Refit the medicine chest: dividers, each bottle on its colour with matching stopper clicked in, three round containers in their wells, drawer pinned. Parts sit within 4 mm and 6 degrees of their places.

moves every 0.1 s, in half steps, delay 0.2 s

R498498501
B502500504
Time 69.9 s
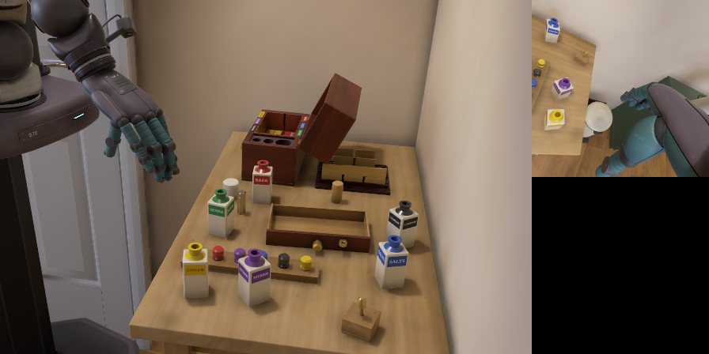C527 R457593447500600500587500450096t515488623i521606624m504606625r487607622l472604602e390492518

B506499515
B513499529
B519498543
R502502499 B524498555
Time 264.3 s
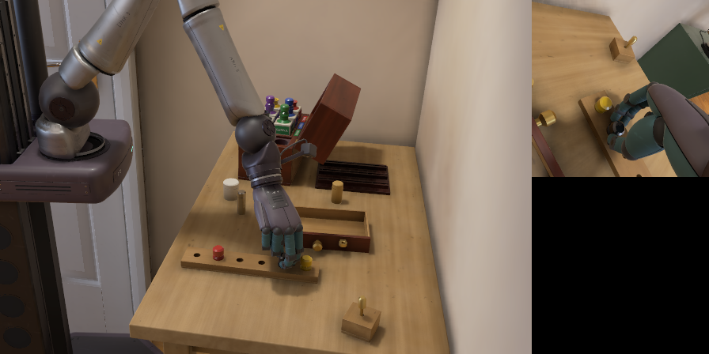C527 R514655477500600500541500409016t515530625i524561626m506561626r490540566l479539559e459531529

Rt501512496i499495498m500496497r500500497l500500498
Rt501515495i499493498m500494497l501500497
R497498499i499493498m500493497r500500497
R497488499t501514496i498492497m500492497r500500497l501501497
R497476499r500500497
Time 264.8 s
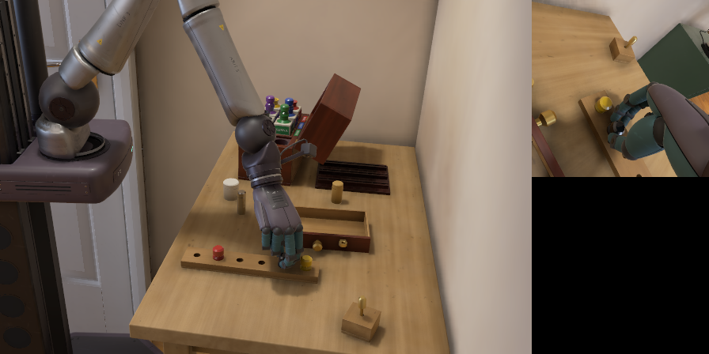C527 R514656477500600500541500409014t515532624i524561626m506562625r490540563l479539557e459531529

R497470499m499492497r500500497l500500498
R497470499i499493498r500500497l500500498
R499478498
R500488500r500501498l500501498
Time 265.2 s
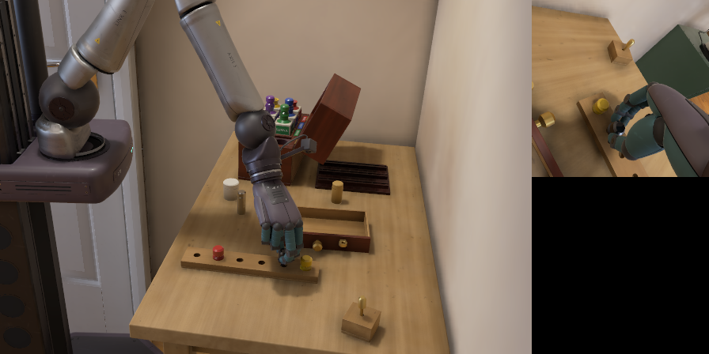C527 R514652477500600500541500409014t515531624i523560625m506561625r490540560l479540554e456528528

hold
hold
R497480514r499501499l500501499e479488492
R495462534
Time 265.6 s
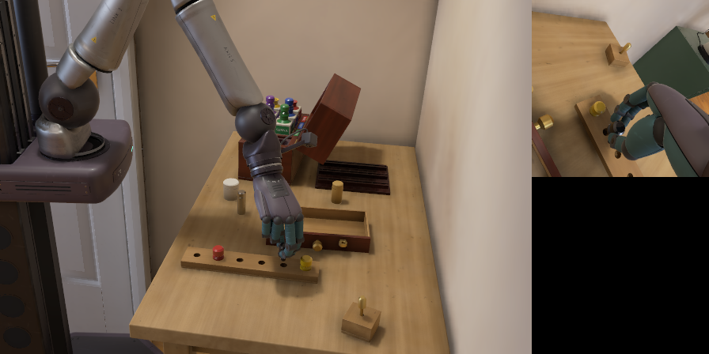C527 R514650477500600500541500409014t515531624i524560625m506561625r490541558l479541552e454527527

R491450567500502500500
R488450597r500501499
R487456617
R488464626
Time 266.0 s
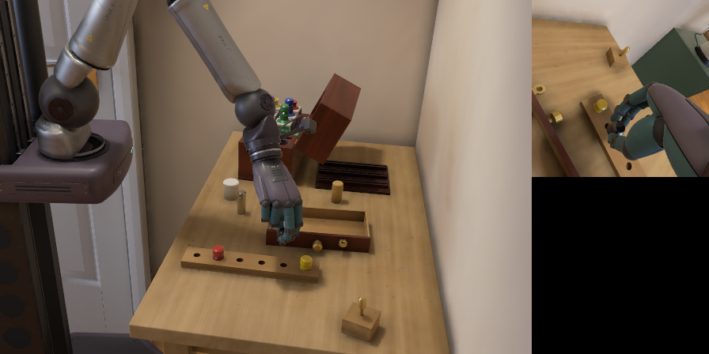C527 R513643487500600500540500408014t515531624i524560625m506561625r490542557l478542551e447523529

R486470627500502500500
R487472629
R486472627
R486472627
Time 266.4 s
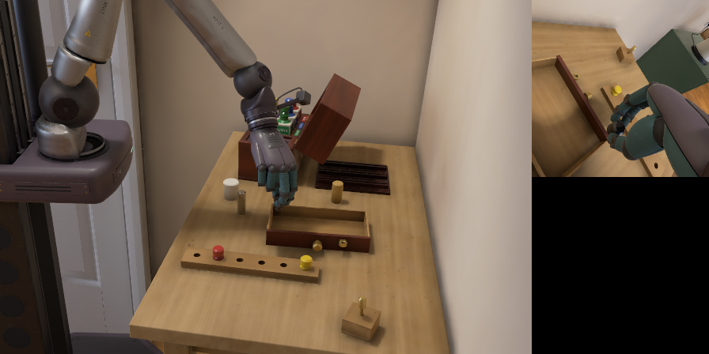C527 R511637509500600499539499408014t515531624i524560625m506561625r490542556l478542551e439519535

R486470627
R486468627500502500500
R488464626
R487462625e496500519
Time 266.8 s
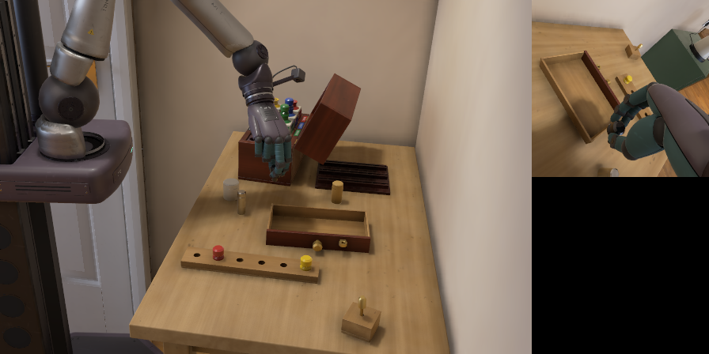C527 R509632532501600499539499408014t515531624i524560625m506561625r490542556l478542551e435518540

R487460625
R487458622502502499500
R487456622
R487454622
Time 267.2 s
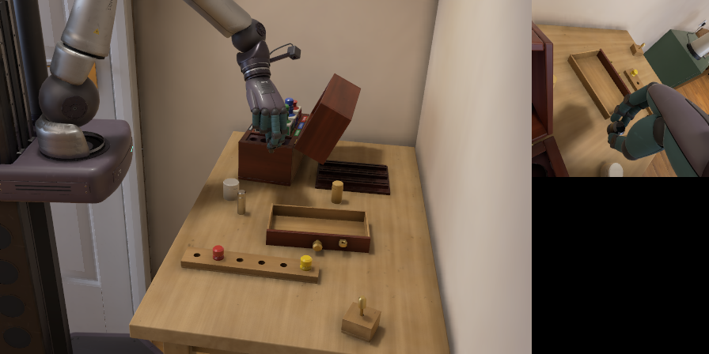C527 R508625554501600499538499407014t515531624i524560625m506561625r490542556l478542551e435519544

R487452622500500500500
R487454622
R489464621500502500500
R487476615
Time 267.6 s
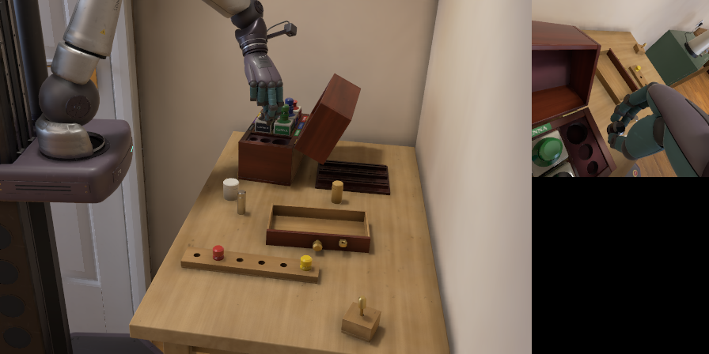C527 R506617576501600499537499407014t515531624i524560625m506561625r490542556l478542551e436521550

R491502586
R492522555
R496524524
hold
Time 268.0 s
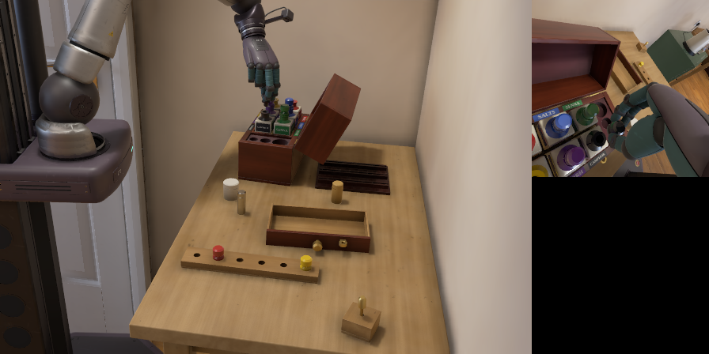C527 R504617593501600499536498407014t515531624i524560625m506561625r490542556l478542551e439525558

hold
hold
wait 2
R500498496
hold
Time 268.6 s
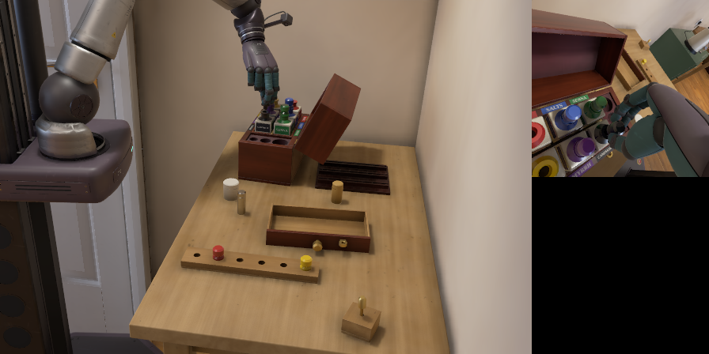C527 R504618594501600499536499407014t515531624i524560625m506561625r490542556l478542551e440526560

hold
R498498497
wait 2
R496500498499500498500
R497506499
R497510499
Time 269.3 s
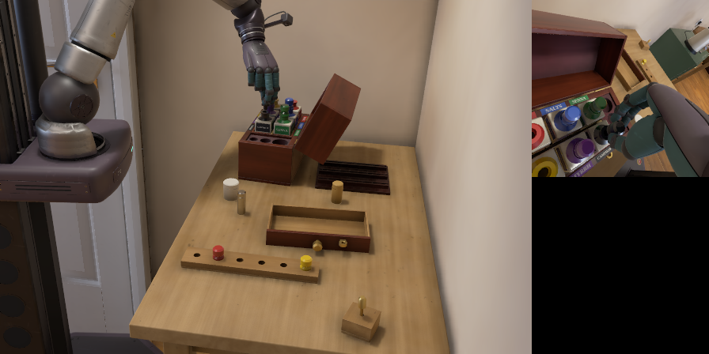C527 R505618593501600499536499407014t515531624i524560625m506561625r490542556l478542551e440526559

R499512498
R498510497
R498510497t500514496m500493498r500501499
R496510498
